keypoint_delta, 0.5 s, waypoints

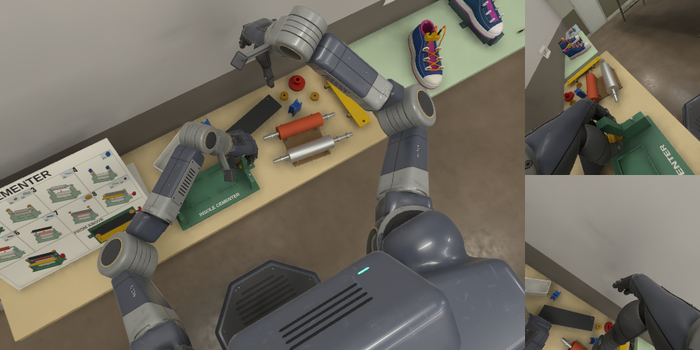R 6 711 501, 0 100 0, -49 0 87, 96, tips 15 -12 123, 21 106 124, 4 106 125, -13 107 122, -28 104 102. L -32 999 369, -7 99 -10, -87 -10 -47, 18, tips 16 -28 125, 22 -61 126, 4 -61 125, -12 -58 121, -27 -58 109. Base. Camera 1908, 2 95 32, 100 -2 0

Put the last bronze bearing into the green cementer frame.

R500500500 L500501500487498493514501507t499508500i500490500m500490501r500486501l500488500 B500500500
